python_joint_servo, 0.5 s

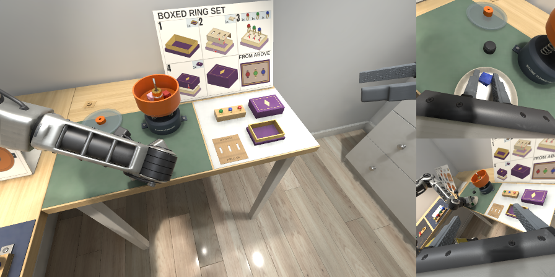R joints 13 45 25 118 -76 93 -15, 388 -266 291, 38 80 -46, 80 -54 -28, 110. L joints 76 29 -119 113 -149 101 141, 423 204 20, 55 50 -67, 68 -74 0, 26. Torso joints 469. Base. Camera 116 1 484, 62 1 -78, 1 -100 0
right.servo_j([0.232, 0.778, 0.438, 2.066, -1.330, 1.628, -0.257])
right.gripper.move(0.110)
left.servo_j([1.330, 0.514, -2.081, 1.976, -2.607, 1.754, 2.462])
left.gripper.move(0.026)
torso.move(0.469)
base.move(0.000, 0.000, 0.000)

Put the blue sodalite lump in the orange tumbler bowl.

left.servo_j([1.490, 0.625, -1.897, 2.077, -2.301, 1.732, 2.328])
left.gripper.move(0.000)
